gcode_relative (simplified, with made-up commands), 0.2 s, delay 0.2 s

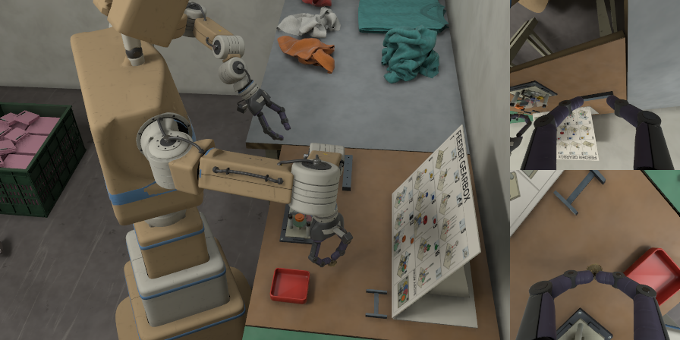R 352 -354 46, 4 -16 -99, -98 -22 -1, 3, tips 0 -11 130, 0 9 131. L 409 112 108, 46 -46 -76, 71 71 0, 35, tips 0 26 146, 0 -25 147. Base. Camera -66 -1200 1196, 21 72 -66, 94 -33 -7

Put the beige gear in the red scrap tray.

T1 G91 G1 X-24.0 Y-0.8 Z2.0 A0.2 B0.0 C-19.4 S0.0
T2 G91 G1 X0.0 Y0.0 Z0.0 A0.0 B0.0 C0.0 S34.4
